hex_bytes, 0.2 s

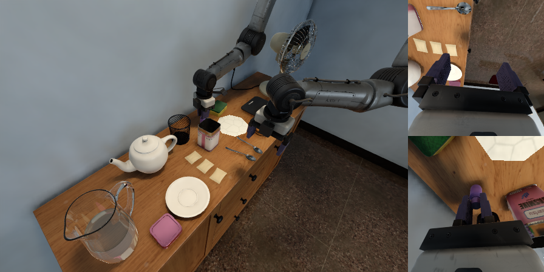R 18 552 701, 0 100 0, 60 0 -80, 19. L 209 420 409, 0 100 0, 74 0 -67, 94. Base. Camera 1418, 3 70 71, 100 -4 0

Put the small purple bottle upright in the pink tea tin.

8037FB62A800800800FFF800800800800800800000800800800
